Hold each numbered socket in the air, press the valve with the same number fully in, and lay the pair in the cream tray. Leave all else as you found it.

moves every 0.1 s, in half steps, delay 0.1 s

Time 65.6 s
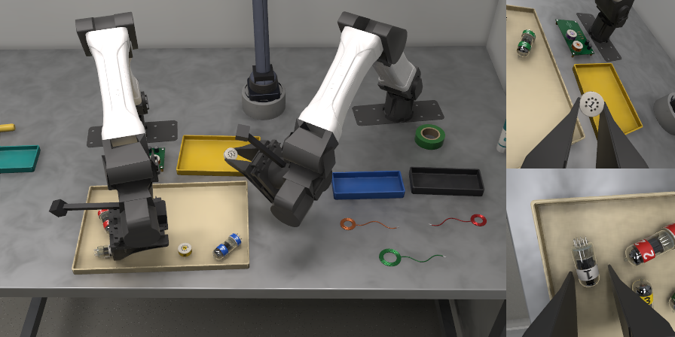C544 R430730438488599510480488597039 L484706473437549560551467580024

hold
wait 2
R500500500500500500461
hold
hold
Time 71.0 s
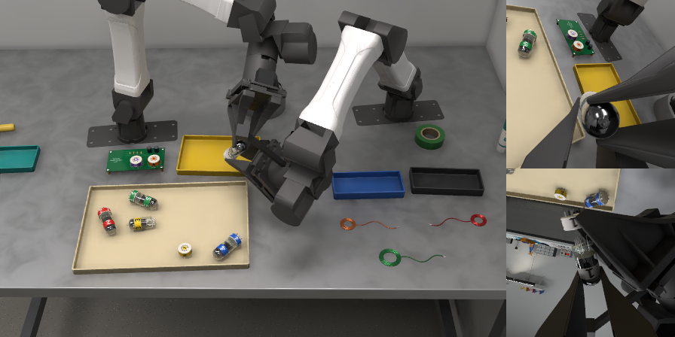C544 R490692467485550415593536505021 L483706473437549560550466580024

R496508509
R496510509504500500500 L499490497500498504500
R493514510507498503500 L499484493
R493514510 L498482495499498506500
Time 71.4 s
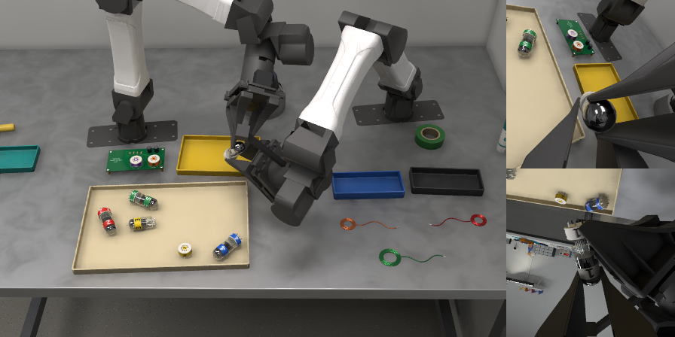C544 R489693468485551415593536505021 L484706473437549560550466580024

R493514510 L498482495499498506500
hold
hold
R486528518515500511500 L497468486500494511500
R479544528523498517500 L498450480499490517500
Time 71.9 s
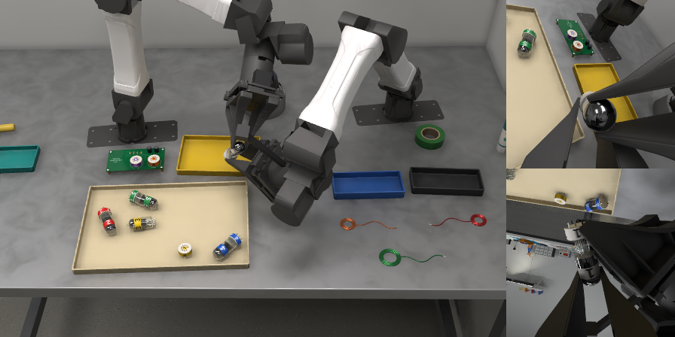C544 R489693468486551415593536506021 L484705473437549560550466580024

R468562545535496524500 L501426468500486526500
R451580562546496531500 L502398455500482535500
R435596581557498540500 L505368443498478545500
R415612596568498549500 L507340433499472554500
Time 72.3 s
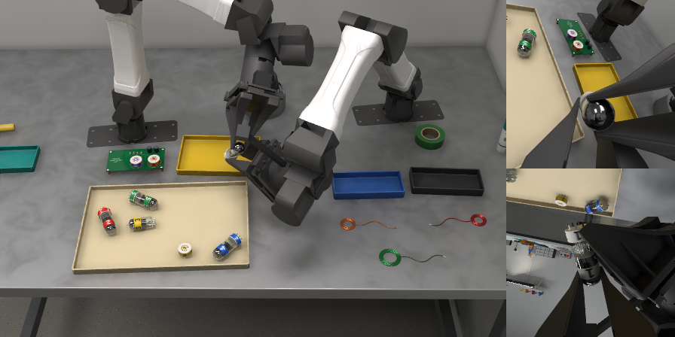C544 R489695469486553416593536507021 L484705473437548561550466580024

R398624610579498558500 L509316423497468562500
R383632624587498566500 L512296416497466568500
R382628626587498566500 L514294417496464570500
R383624624588500564500 L514294417
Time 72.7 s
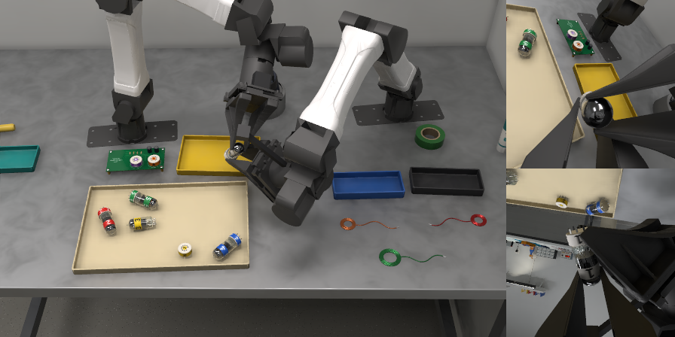C544 R489696469486554417593537508021 L484704472436547561550466579024

hold
hold
R403610604574500556500 L508324427496470559500
R420598583563498547500 L503354438498474549500
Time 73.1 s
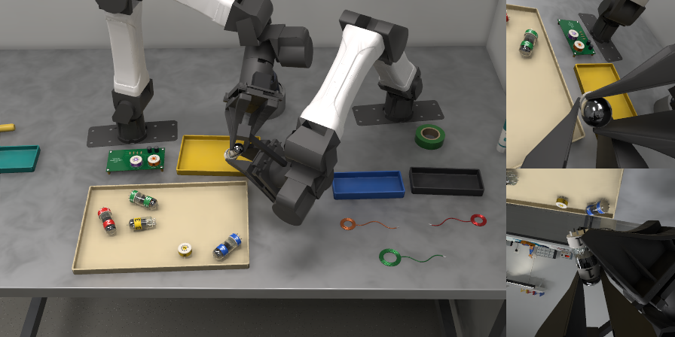C544 R489696469486553416593536507021 L484705472437548560550466580024

R439582565550498537500 L500382450500478541500
R457566549538498527500 L494412465499484532500
R468546534526498520500 L492438479501490522500
R483524519515498511500 L492468492503496512500
R493502501502502501500 L495496507503500503500
R503486493492502494500 L495518517502506494500
R505482489490502493500 L497522518503506493500
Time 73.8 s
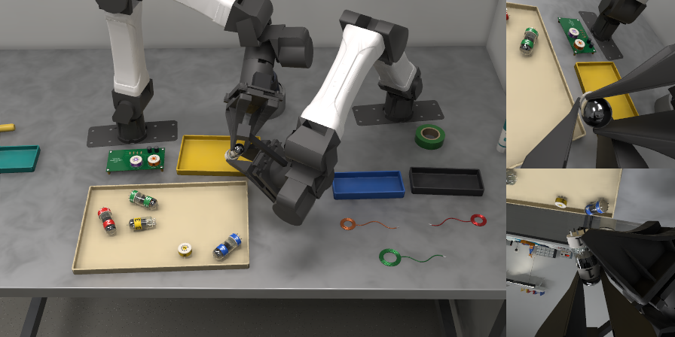C544 R488695468484550415593535504021 L484706473438551560550467580024

L499522517
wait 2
R503496499497500497500 L499510508505502498500
R500506504502498501500 L497500503504500502515
R496506505504500502500 L496498500
L495498502504500502500
hold
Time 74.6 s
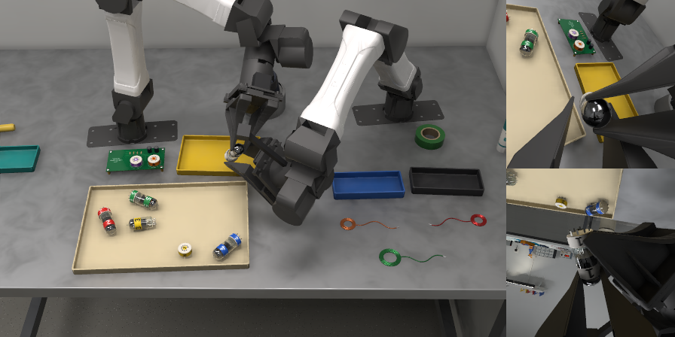C544 R488695468484552416593536505021 L484705473437550560550466580039

R497500501503500499500
R478488501511508494500
R452476499523518488500
R423480482536532478500
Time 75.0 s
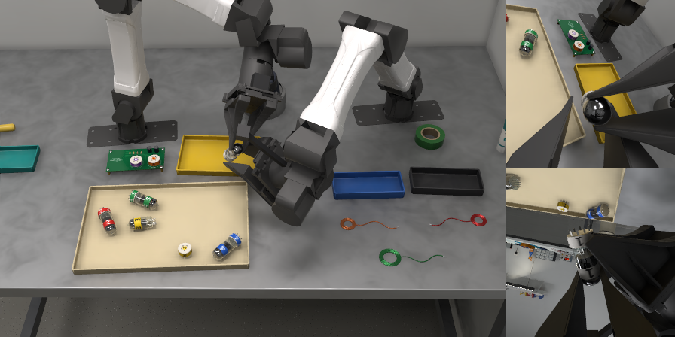C544 R486695469483556419594534504021 L484705473437549560550466580039

R404500469543540471500 L503500503499502502500
R397528475545546463500 L524508510487514505500
R404546491543550460500 L546518524470528509500
R420556504542554457500 L561518540452542514500
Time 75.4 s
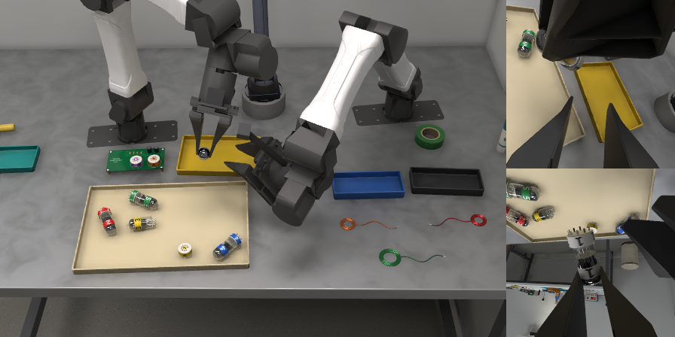C544 R467697463478580444597515484021 L486706474440552561555473579039

R440556509541556457500 L565512550440554518500
R468554497538558453500 L565508552437564519500
R499550478534558452500 L564510547437568519500
R533552449529556454500 L562514549443572517500
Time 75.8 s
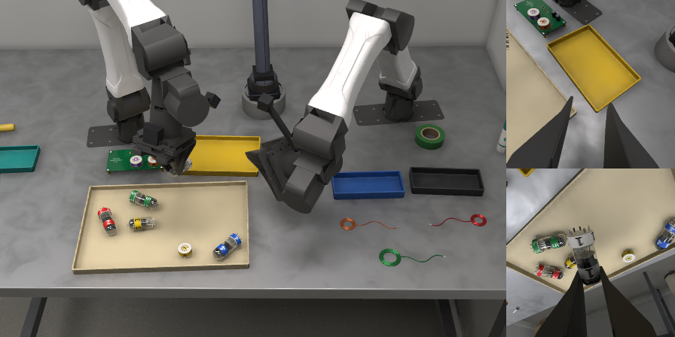C544 R458708463490596475586496449021 L499710483455569556582508556039

R558556431527552457500 L559516545446576514500
R559568430521544466500 L554516532449578513500
R549578443518534473500 L550514520451580512500
R527572468513520486500 L544508508456582511500
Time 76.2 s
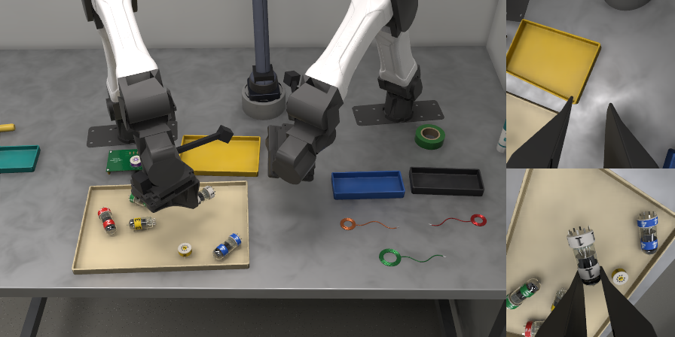C544 R468720451512599492562486423021 L509713490474585545596529501039

R508558486 L537506501459586509500
R498540499 L530502491463588506500
R498526504 L522500484465590505500
R499514502 L513496471468590504500
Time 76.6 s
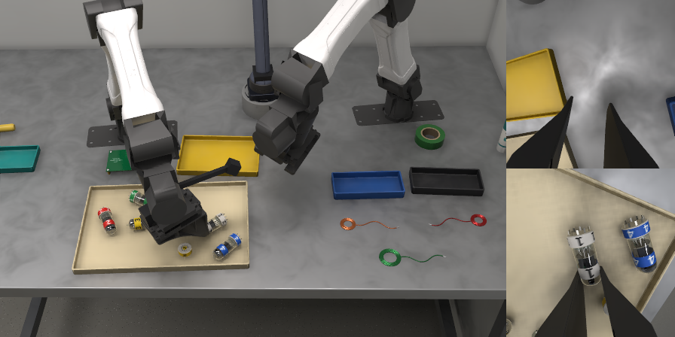C544 R470730448515599495557487419021 L516715490492595531576526440039

L503496462471592501500
R498510504502500501500 L489496456475594498500
L477502453478594495500
L469508456479596493500
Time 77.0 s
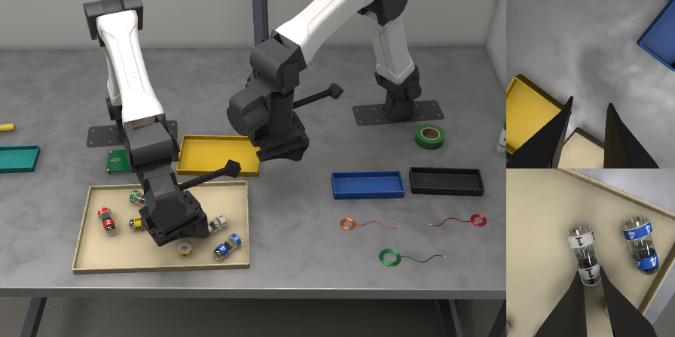C544 R470730447516599494557486419021 L516714482505599512524510403039

L468510462481594489500
L468508473480594485500
L469506482479594482500
L470508494480592481500
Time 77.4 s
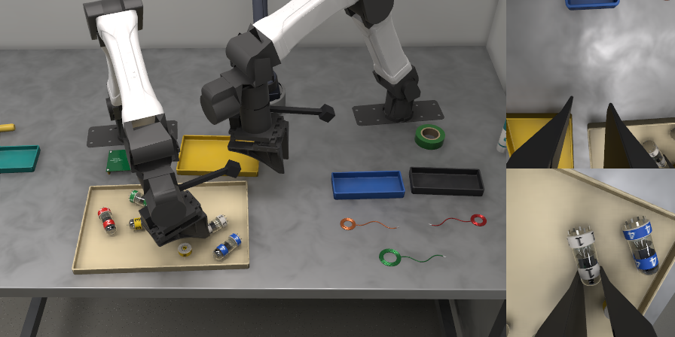C544 R470730447516599494557486419021 L510715475514599491461497408039

L476506500482588477500
L478500506480582476500
L482496507481572479500
L489496510484556482500
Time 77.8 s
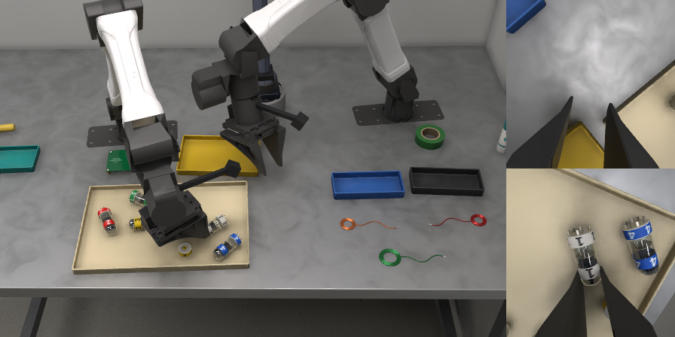C544 R470730447516599494557486419021 L504717475517594469416497446039

L494496508488538486500
L498498506495520491500
hold
L502498501498502499500
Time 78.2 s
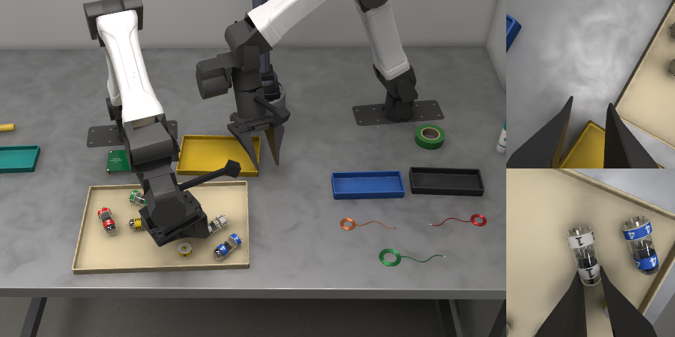C544 R470730447516599494557486419021 L503717476516590460406502467039

hold
hold
R497510503502500501518
hold
